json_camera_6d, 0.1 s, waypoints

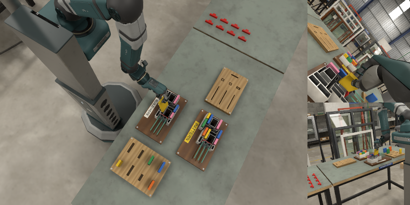R 42 -19 1011, 22 59 78, 83 31 -47, 6, tips 16 35 125, 22 56 126, 4 56 126. Base. Camera 1960, 2 -33 -94
{"arm": {"position": [0.042, -0.019, 1.011], "rotation": [0.515, -0.749, 0.417, 0.827, 0.306, -0.471], "gripper": 0.006, "thumb": [0.016, 0.035, 0.125], "index": [0.022, 0.056, 0.126], "middle": [0.004, 0.056, 0.126]}, "base": [0.000, 0.000, 0.000]}

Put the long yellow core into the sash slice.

{"arm": {"position": [0.040, -0.015, 1.024], "rotation": [0.514, -0.749, 0.419, 0.828, 0.306, -0.470], "gripper": 0.000, "thumb": [0.017, 0.049, 0.120], "index": [0.021, 0.048, 0.123], "middle": [0.004, 0.051, 0.124]}, "base": [0.000, 0.000, 0.000]}
